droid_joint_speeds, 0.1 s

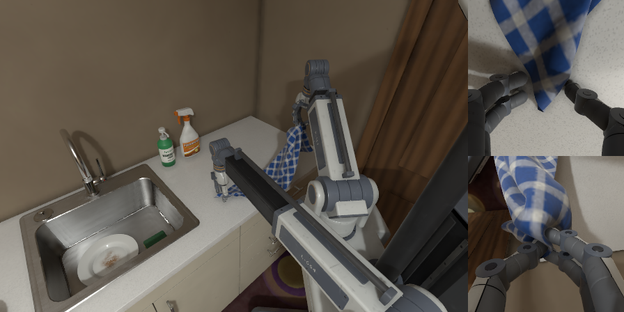R joints 82 125 7 0 -114 -37, 107 -564 1183, 3 -19 -98, 71 -69 16, 0, tips 0 -6 145, 12 6 148, -12 3 146. L joints -55 90 250 0 -89 -10, 430 -385 928, 0 -1 -100, -41 91 -1, 40, tips 0 29 145, 12 -28 146, -12 -28 146. Torso joints 666. Camera 323 340 1675, 6 -80 -60, -100 -7 -1

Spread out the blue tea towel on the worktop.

[-0.01, 0.00, 0.001, 0.00, 0.00, 0.00, 1.00, 0.000, 0.000, 0.000, 0.000, 0.000, 0.000, 0.000, 0.000, 0.000, 0.00, -0.02, 0.002, 0.00, 0.02, 0.00, 0.68, 0.000, 0.000, 0.000, 0.000, 0.000, 0.000, 0.000, 0.000, 0.000, -0.001]
